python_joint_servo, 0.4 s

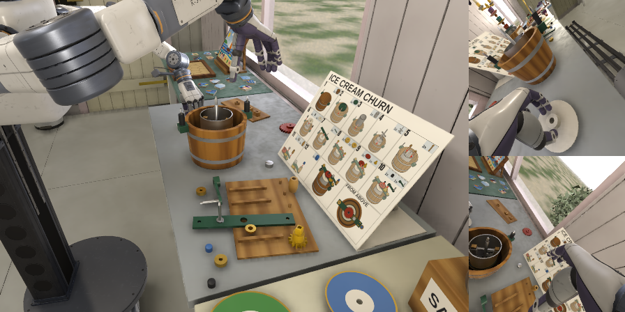R joints 106 48 -89 95 95 -66 12, 600 -171 1112, 0 0 -100, 80 60 0, 96, tips 15 -12 123, 21 106 124, 4 106 125, -13 107 122, -28 104 102. L joints 80 69 -107 108 103 -35 -42, 461 250 809, 0 0 -100, -38 92 0, 37, tips 15 -21 124, 24 -73 125, 6 -72 125, -10 -40 66, -21 -39 59. Torso joints 668. Base. Camera 431 -895 1341, 15 83 -53, 98 -18 0
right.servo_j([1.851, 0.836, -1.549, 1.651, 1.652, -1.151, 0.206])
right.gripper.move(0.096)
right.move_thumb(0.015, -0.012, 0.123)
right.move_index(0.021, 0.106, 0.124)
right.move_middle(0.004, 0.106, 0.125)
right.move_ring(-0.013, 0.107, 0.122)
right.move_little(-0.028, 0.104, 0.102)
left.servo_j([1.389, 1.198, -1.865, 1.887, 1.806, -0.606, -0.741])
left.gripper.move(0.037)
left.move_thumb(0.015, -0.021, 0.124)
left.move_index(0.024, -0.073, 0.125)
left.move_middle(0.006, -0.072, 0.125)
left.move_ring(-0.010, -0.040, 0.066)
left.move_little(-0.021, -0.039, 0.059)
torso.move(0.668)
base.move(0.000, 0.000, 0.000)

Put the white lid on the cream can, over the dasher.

right.servo_j([1.850, 0.835, -1.549, 1.649, 1.652, -1.151, 0.205])
left.servo_j([1.353, 1.181, -1.864, 1.860, 1.816, -0.583, -0.777])
left.gripper.move(0.022)
left.move_thumb(0.015, -0.029, 0.124)
left.move_index(0.024, -0.066, 0.125)
left.move_middle(0.006, -0.064, 0.125)
left.move_little(-0.022, -0.039, 0.059)
